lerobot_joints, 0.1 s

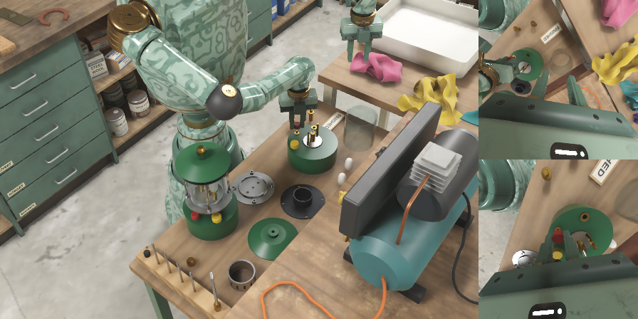R joints 71 -1 -98 85 -141 97 -75, 366 74 117, -1 0 -100, 71 70 -1, 21. L joints 117 47 -118 106 128 -90 31, 461 243 309, 1 0 -100, 76 65 1, 36. Torso joints 388. Base. Camera 1049 -919 1209, -48 50 -72, 77 64 -6
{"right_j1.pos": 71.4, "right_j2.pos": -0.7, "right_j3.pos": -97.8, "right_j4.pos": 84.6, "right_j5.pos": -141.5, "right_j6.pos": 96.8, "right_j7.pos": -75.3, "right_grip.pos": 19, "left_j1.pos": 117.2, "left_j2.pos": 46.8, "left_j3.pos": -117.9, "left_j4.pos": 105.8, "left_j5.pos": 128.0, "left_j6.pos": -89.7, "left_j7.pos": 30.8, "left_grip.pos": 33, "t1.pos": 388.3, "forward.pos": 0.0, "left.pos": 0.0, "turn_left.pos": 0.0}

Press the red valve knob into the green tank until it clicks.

{"right_j1.pos": 70.6, "right_j2.pos": -0.8, "right_j3.pos": -98.1, "right_j4.pos": 84.0, "right_j5.pos": -142.0, "right_j6.pos": 96.0, "right_j7.pos": -75.2, "right_grip.pos": 0, "left_j1.pos": 117.3, "left_j2.pos": 46.8, "left_j3.pos": -117.9, "left_j4.pos": 105.8, "left_j5.pos": 128.1, "left_j6.pos": -89.8, "left_j7.pos": 30.8, "left_grip.pos": 33, "t1.pos": 387.5, "forward.pos": 0.1, "left.pos": -0.1, "turn_left.pos": 0.0}
